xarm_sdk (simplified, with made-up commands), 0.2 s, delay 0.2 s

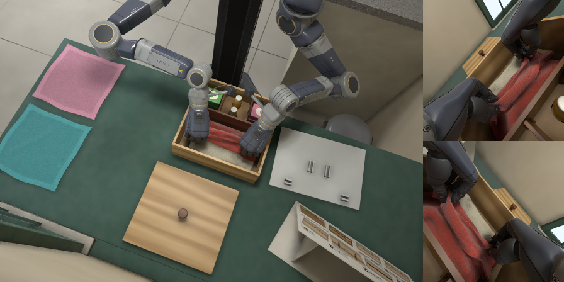R 471 45 47, 2 0 -100, 94 34 2, 0, tips 15 36 125, 21 52 126, 2 48 125, -13 47 122, -28 49 109. L 452 201 52, -3 0 -100, -94 34 3, 0, tips 15 -39 125, 23 -53 126, 1 -51 126, -13 -47 121, -28 -49 109. Base. Camera 891 154 1130, -36 -6 -93, -33 94 7
right.set_servo_cartesian([470.5, 45.2, 46.5, 179.1, 0.4, 109.8])
right.set_gripper_position(0)
right.move_thumb(14.8, 36.3, 125.0)
right.move_index(20.7, 51.9, 126.1)
right.move_middle(1.9, 48.4, 125.5)
right.move_ring(-12.8, 46.6, 121.7)
right.move_little(-27.6, 49.1, 109.2)
left.set_servo_cartesian([452.5, 201.5, 51.6, 178.5, -0.5, -110.1])
left.set_gripper_position(0)
left.move_thumb(14.7, -39.0, 124.8)
left.move_index(22.6, -53.0, 126.5)
left.move_middle(1.2, -51.0, 125.6)
left.move_ring(-12.6, -47.2, 121.3)
left.move_little(-27.6, -49.2, 109.4)
base.move(0.0, 0.0, 0.0)

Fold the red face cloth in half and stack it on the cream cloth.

right.set_servo_cartesian([467.9, 44.5, 81.2, 179.7, 0.2, 109.7])
right.move_thumb(20.6, 76.8, 103.4)
right.move_index(19.0, 28.4, 114.9)
right.move_middle(4.6, 37.6, 118.9)
right.move_ring(-12.8, 46.5, 121.7)
right.move_little(-28.0, 49.6, 109.1)
left.set_servo_cartesian([455.2, 201.5, 88.4, 179.6, 0.0, -110.1])
left.move_thumb(20.4, -77.7, 103.3)
left.move_index(18.6, -28.0, 114.2)
left.move_middle(4.6, -39.2, 119.4)
left.move_ring(-12.5, -47.6, 121.3)
left.move_little(-27.7, -49.2, 109.4)
